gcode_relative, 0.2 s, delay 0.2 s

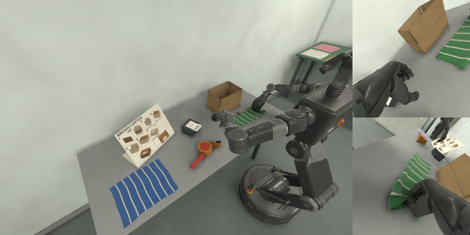R 453 -159 813, 0 4 -100, -1 100 4, 6, tips 17 46 117, 21 64 123, 4 70 123, -13 73 122, -27 75 110. L 436 331 933, 8 -3 -100, -94 34 -9, 44, tips 15 -18 124, 21 -77 125, 4 -76 125, -13 -77 121, -28 -79 109. Base. Camera -254 1032 1876, 67 -33 -67, -50 -86 -8

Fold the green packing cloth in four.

T1 G91 G1 X-0.2 Y1.4 Z-0.3 A0.6 B0.0 C0.0 S35.8
T1 M100 (thumb) -0.7 -13.2 2.8
T1 M100 (index) 0.0 6.2 0.9
T1 M100 (middle) 0.0 1.9 1.1
T1 M100 (ring) 0.0 1.9 0.0
T1 M100 (little) 0.0 1.1 0.0
T2 G91 G1 X-0.3 Y-0.2 Z0.2
